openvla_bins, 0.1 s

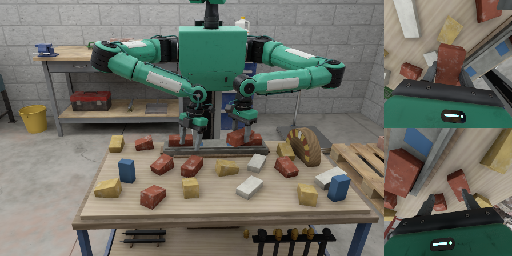R -10 66 1143, -15 95 26, 75 28 -60, 70. L 193 33 1120, 0 91 42, -60 -34 73, 52. Base. Camera 661, 0 -90 -43

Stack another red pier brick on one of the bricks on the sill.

131 135 121 124 114 123 162 137 119 144 128 152 139 97 128 128 128
